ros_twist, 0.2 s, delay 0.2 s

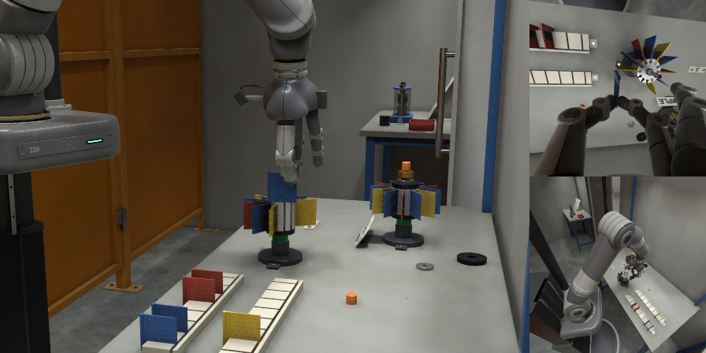R 456 309 1058, -5 12 -99, -39 91 13, 0, tips 0 -12 175, 30 96 176, 0 8 177, -30 95 176. Base. Camera 1180 -692 1296, -61 77 -20, 79 62 0

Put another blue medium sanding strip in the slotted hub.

twist: {linear: {x: -0.016, y: 0.143, z: -0.024}, angular: {x: -0.03, y: -0.01, z: 0.00}}
gripper: {position: 0.000}
thumb: {thumb_x: 0.000, thumb_y: 0.000, thumb_z: 0.000}
index: {index_x: 0.000, index_y: 0.000, index_z: 0.000}
middle: {middle_x: 0.000, middle_y: 0.000, middle_z: 0.000}
ring: {ring_x: 0.000, ring_y: 0.000, ring_z: 0.000}
cmd_vel: {linear: {x: 0.000, y: 0.000}, angular: {z: 0.00}}
